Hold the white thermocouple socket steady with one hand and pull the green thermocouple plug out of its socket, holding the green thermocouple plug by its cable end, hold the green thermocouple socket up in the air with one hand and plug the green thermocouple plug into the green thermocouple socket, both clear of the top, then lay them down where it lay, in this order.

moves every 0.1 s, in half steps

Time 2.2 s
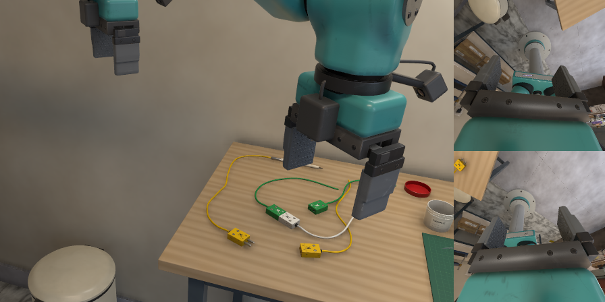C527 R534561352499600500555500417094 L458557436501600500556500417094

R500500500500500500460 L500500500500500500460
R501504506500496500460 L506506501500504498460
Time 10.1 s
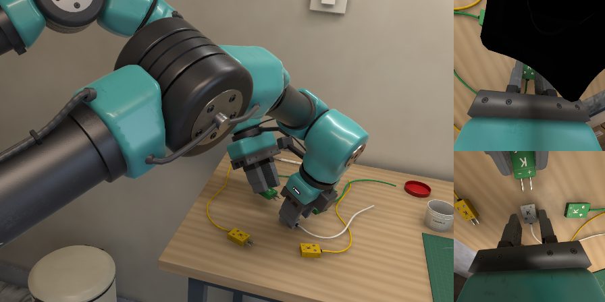C527 R543628433478595524572500569037 L531620450539580455424500435024

R505486506495476494500 L505464546498510500500
R507492509493470493500 L505478540498508500500
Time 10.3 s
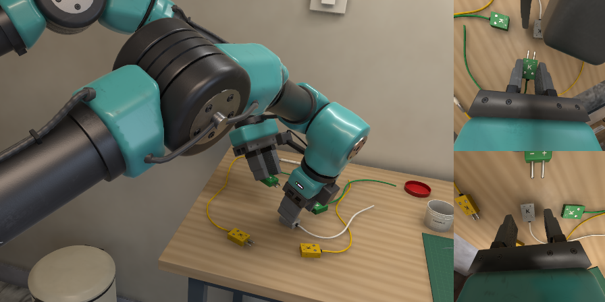C527 R543626434477595520566500575050 L531616455537580453422500438024

R511494511493468491500 L505490526500504500500
R514496513493468491500
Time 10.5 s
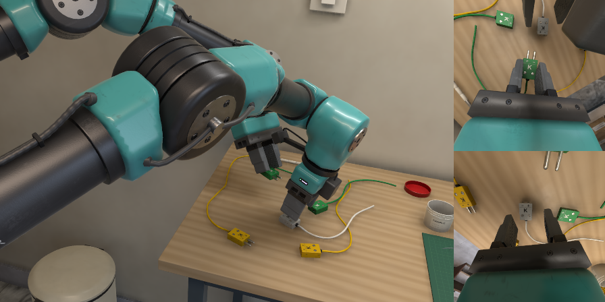C527 R544625435478596516559500581050 L532615458537580452421500439024

R514496513495468491500 L500500504
R514498513495468491500
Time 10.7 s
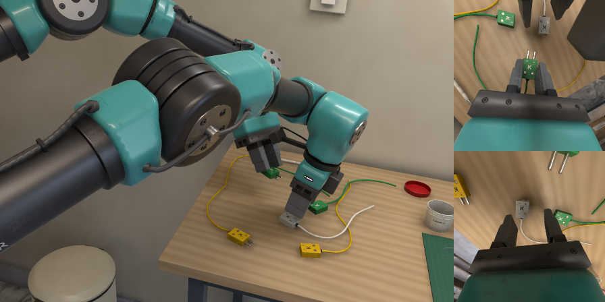C527 R546625436480597511548500588050 L532615458536580452421500439024

R514498515495466491500
R512500515497466490500
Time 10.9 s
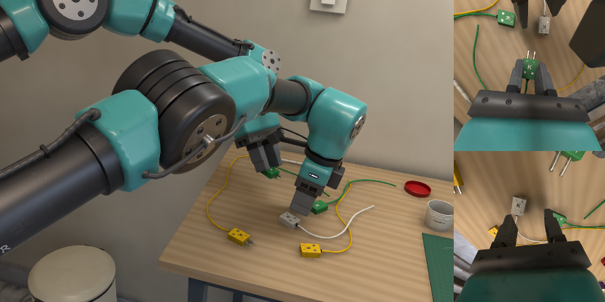C527 R547624438483598506533500594050 L532615459536580452421500439024

R514498513497468490500
R516498514497468488500
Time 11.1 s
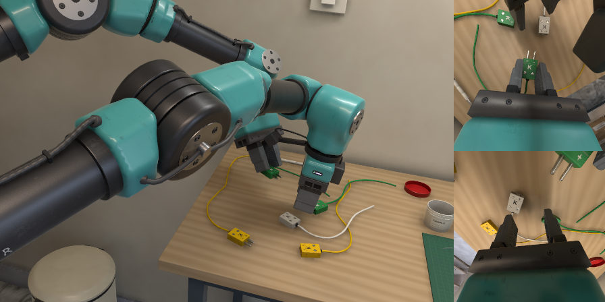C527 R549624439486599503521500598050 L532615459536580452421500439024

R514500515499468488500
R514500513499468490500
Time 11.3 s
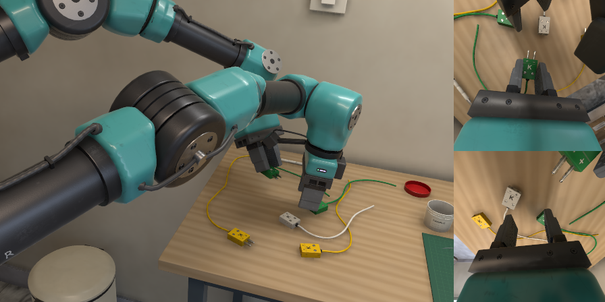C527 R550624441490599501509500600050 L532615459536580452421500439024

R514500515501466490500
R512500515501466488500
